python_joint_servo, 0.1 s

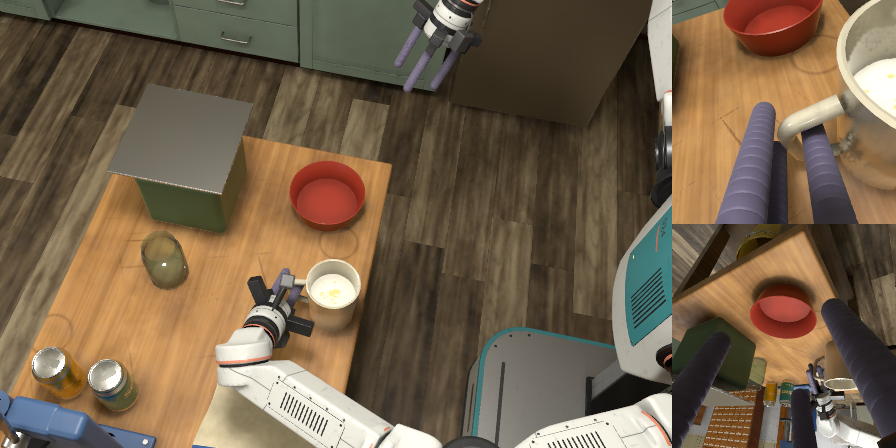R joints 156 68 39 107 98 82 -102, 590 -328 254, 32 35 -88, -88 -22 -41, 80. L joints 93 32 71 58 141 79 -115, 747 75 74, -8 -86 -51, -100 9 -1, 25. Torso joints 685. Camera 586 601 1241, 7 -50 -86, -98 -21 4
right.servo_j([2.728, 1.193, 0.676, 1.870, 1.710, 1.428, -1.779])
right.gripper.move(0.080)
left.servo_j([1.618, 0.558, 1.238, 1.013, 2.465, 1.373, -2.014])
left.gripper.move(0.025)
torso.move(0.685)

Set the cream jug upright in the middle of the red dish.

right.servo_j([2.728, 1.192, 0.677, 1.869, 1.710, 1.428, -1.779])
left.servo_j([1.625, 0.561, 1.237, 1.021, 2.463, 1.374, -2.007])
left.gripper.move(0.024)
